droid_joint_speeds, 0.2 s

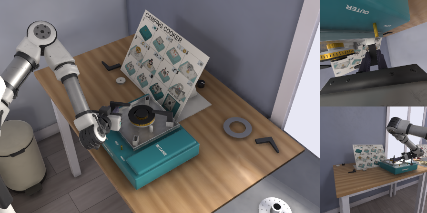R joints -4 109 116 137 134 115 -145, 618 -220 129, 91 19 -37, -21 98 0, 19. Torso joints 599. Base. Camera -215 -754 1089, 66 28 -70, 38 -93 -1

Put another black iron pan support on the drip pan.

[0.01, -0.02, 0.03, 0.00, 0.02, 0.00, -0.02, 1.00, -0.001, 0.000, 0.000, 0.00]
